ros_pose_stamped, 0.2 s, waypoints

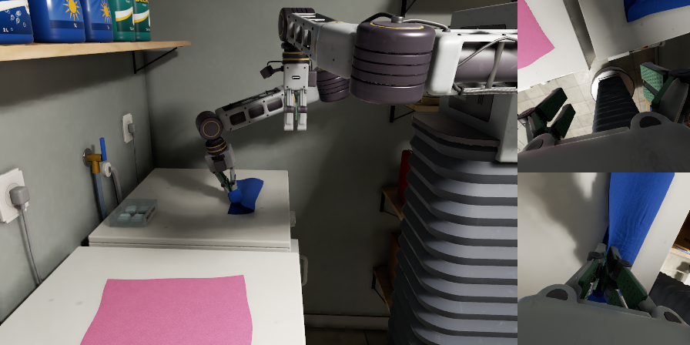R 697 -265 894, -25 -20 -95, -97 -1 25, 5. L 507 -30 1157, 0 0 -100, 0 -100 0, 112. Camera 538 931 1358, 6 -95 -32, -100 -6 0
right_pose: {position: {x: 0.6971, y: -0.2654, z: 0.8938}, orientation: {x: 0.711, y: -0.685, z: -0.021, w: 0.158}}
right_gripper: {position: 0.0052}
left_pose: {position: {x: 0.5068, y: -0.0298, z: 1.1567}, orientation: {x: -1.000, y: 0.000, z: 0.001, w: 0.001}}
left_gripper: {position: 0.1120}

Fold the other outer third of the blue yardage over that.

right_pose: {position: {x: 0.7039, y: -0.2697, z: 0.9012}, orientation: {x: 0.710, y: -0.689, z: -0.025, w: 0.144}}
right_gripper: {position: 0.0410}
left_pose: {position: {x: 0.5071, y: -0.0298, z: 1.1566}, orientation: {x: -1.000, y: -0.001, z: 0.001, w: 0.000}}
